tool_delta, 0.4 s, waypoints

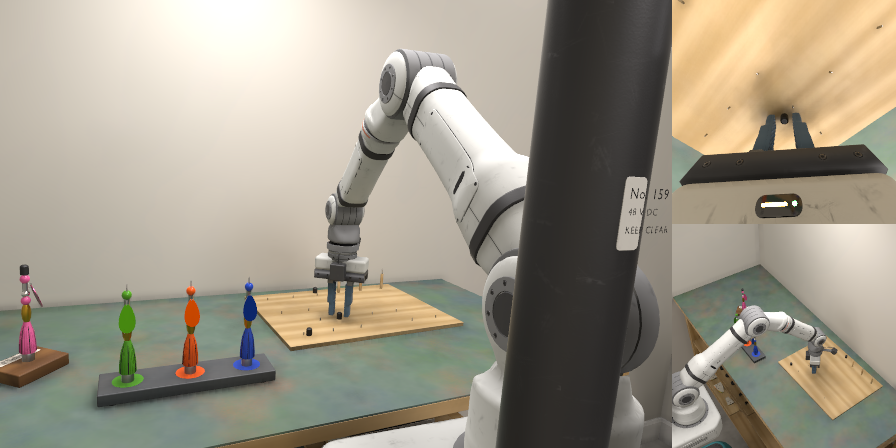R 27 346 1004, 1 100 0, 97 0 -25, 24. Base. Camera 376, 1 15 99, 100 -6 0

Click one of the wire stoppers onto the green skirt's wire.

R500500506500500500500 B500500500
